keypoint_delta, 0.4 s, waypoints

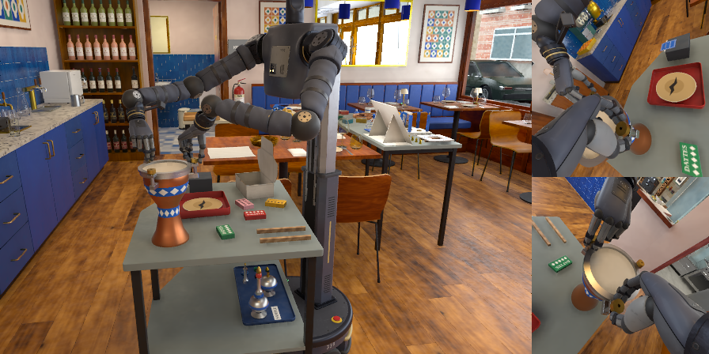R -426 370 1430, 0 100 0, 49 0 -87, 21, tips 15 28 124, 23 64 125, 7 64 125, -10 43 57, -22 42 52. L -250 368 1396, 0 100 0, 82 0 -57, 31, tips 15 -24 124, 24 -70 125, 6 -70 125, -10 -40 63, -21 -39 59. Base. Camera 666, 0 30 95, 100 0 0

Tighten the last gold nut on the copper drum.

R500500500507500487492500514t501510498i499496499m500496499r500500501l501500501 L500500501505501543492500455t500500500i500501500m500500500r500500502l500500501 B500500500
